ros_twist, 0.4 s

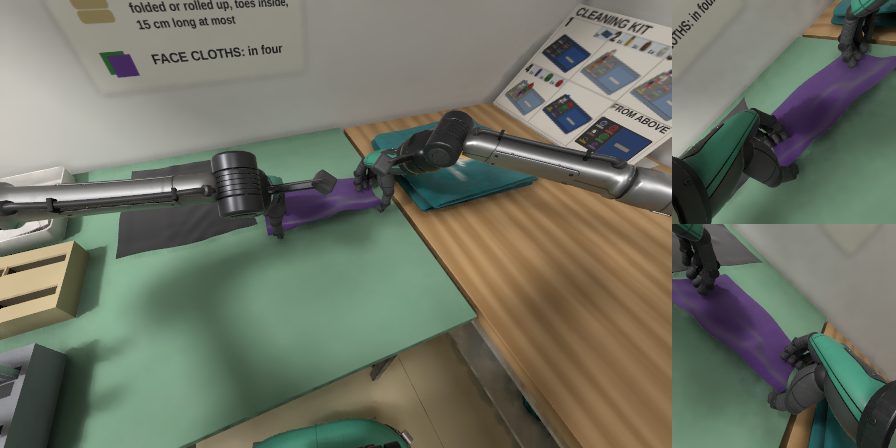R 572 -175 815, 0 6 -100, 92 38 2, 56, tips 15 12 124, 21 83 125, 4 83 125, -13 81 122, -28 83 109. L 527 22 815, 2 -5 -100, -100 2 -2, 42, tips 15 -18 124, 21 -75 125, 4 -76 125, -12 -75 122, -27 -77 109. Base. Head -10 38. Camera 173 -15 1218, 63 -14 -76, -17 -98 4

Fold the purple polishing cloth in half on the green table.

right_twist: {linear: {x: 0.011, y: 0.005, z: 0.001}, angular: {x: 0.00, y: 0.00, z: 0.00}}
right_gripper: {position: 0.045}
right_thumb: {thumb_x: 0.000, thumb_y: -0.001, thumb_z: 0.000}
right_index: {index_x: 0.000, index_y: -0.007, index_z: 0.000}
right_middle: {middle_x: 0.000, middle_y: -0.013, middle_z: -0.002}
right_ring: {ring_x: 0.000, ring_y: -0.001, ring_z: 0.000}
right_little: {little_x: 0.000, little_y: -0.001, little_z: 0.000}
left_twist: {linear: {x: 0.006, y: -0.002, z: 0.000}, angular: {x: 0.00, y: 0.00, z: 0.00}}
left_gripper: {position: 0.034}
left_thumb: {thumb_x: 0.000, thumb_y: -0.001, thumb_z: 0.002}
left_index: {index_x: 0.000, index_y: 0.003, index_z: 0.002}
left_middle: {middle_x: 0.001, middle_y: 0.000, middle_z: 0.002}
left_ring: {ring_x: 0.000, ring_y: -0.003, ring_z: 0.000}
left_little: {little_x: 0.000, little_y: -0.003, little_z: 0.000}
cmd_vel: {linear: {x: 0.000, y: 0.000}, angular: {z: 0.000}}
head: {pan: 0.00, tilt: 0.00}
